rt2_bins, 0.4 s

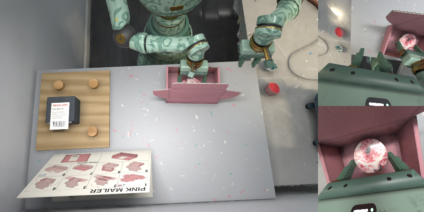R 481 5 56, 41 -9 -91, -20 -98 0, 94. L 487 206 203, 13 -3 -99, -20 -98 0, 40. Base. Camera 820 -189 1086, -25 3 -97, 18 98 -1

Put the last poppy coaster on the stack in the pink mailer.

0 125 133 120 128 128 128 60 128 128 128 128 128 128 162 128 128 128
